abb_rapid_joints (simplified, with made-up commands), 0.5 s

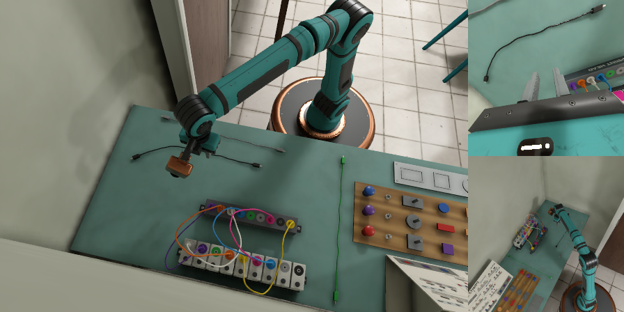R joints 17 15 81 0 86 -32, 771 -216 170, -2 0 -100, -27 96 1, 28. Camera 1043 87 1002, -35 -23 -91, -59 81 2
MoveAbsJ [16.8,14.5,80.8,-0.4,85.6,-32.3], v10, fine, tool0;
g_MoveTo 27.7;

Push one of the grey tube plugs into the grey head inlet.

MoveAbsJ [29.5,10.9,91.7,-1.1,63.3,5.2], v400, fine, tool0;
